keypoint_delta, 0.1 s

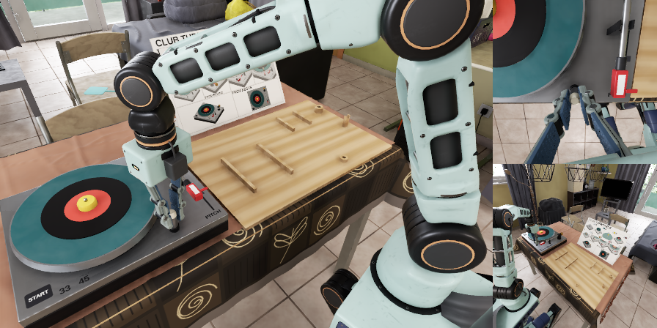R -139 469 419, 0 100 1, 63 -1 78, 16. Base. Camera 583, 1 63 78, 100 -2 0

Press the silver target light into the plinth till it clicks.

R499507501511500512492500488 B500500500
